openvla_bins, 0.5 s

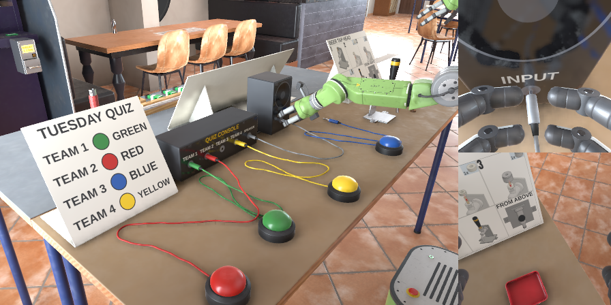R 892 -583 1609, -29 35 89, 91 -18 37, 126, tips 18 -74 147, 18 74 147, -18 74 147, -18 -74 147. L 214 -124 1361, -52 31 80, 75 -29 59, 18, tips 18 18 131, 18 -17 130, -18 -16 130, -18 17 131. Base. Camera 546, 0 -90 -44

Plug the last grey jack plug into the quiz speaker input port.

128 128 128 128 128 128 255 128 128 128 128 128 128 128 128 128 128 128 128 129 128 127 128 128 128 37 128 128 128 128 128 128 128 135 128 128 121 128 128 128 128
